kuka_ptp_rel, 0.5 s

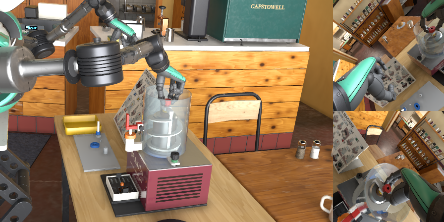R joints 106 33 -101 94 -104 57 -137, 560 -36 339, 0 -1 -100, 91 41 0, 19, tips 14 30 124, 24 64 126, 7 63 125, -9 40 60, -21 40 54. L joints 56 54 -24 116 63 -98 28, 478 245 420, -1 0 -100, -98 18 1, 29, tips 16 -16 107, 16 -78 108, 6 -44 74, -10 -40 66, -22 -39 60. Torso joints 333. Base. Camera 117 -1238 790, 32 88 -36, 95 -32 8

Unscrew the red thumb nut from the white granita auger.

R: PTP_REL {A1 -1.89, A2 1.12, A3 2.01, A4 -2.34, A5 6.69, A6 -2.70, A7 -15.36}
R: GRIP(23.9)
R: SET_thumb({thumb_x -1.7, thumb_y -17.4, thumb_z 4.5})
R: SET_index({index_x 2.0, index_y 16.4, index_z 4.1})
R: SET_middle({middle_x 0.2, middle_y 10.2, middle_z 3.1})
R: SET_ring({ring_x 0.1, ring_y -0.1, ring_z 1.4})
R: SET_little({little_x -0.3, little_y -0.2, little_z 1.8})
L: PTP_REL {A1 0.19, A2 -0.21, A3 -0.22, A4 -0.15, A5 -0.16, A6 -0.08, A7 0.01}
L: GRIP(29.5)
